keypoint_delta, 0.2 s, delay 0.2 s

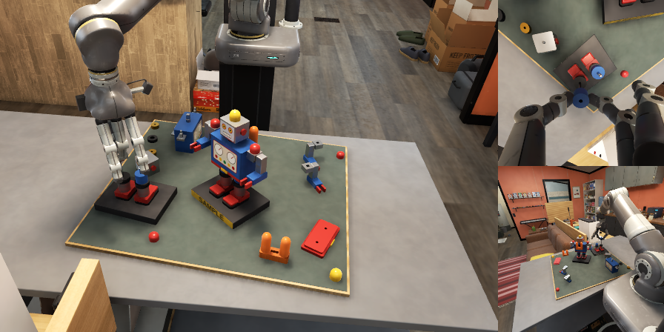R -285 569 797, 0 100 -1, 53 -1 -85, 22, tips 0 -24 175, 30 98 175, 0 21 177, -30 98 176. Base. Camera 752, 3 60 80, 100 -5 0

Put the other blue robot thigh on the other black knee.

R501509502506500486490500511t500511496i500500500m500483494r500500500 B500500500
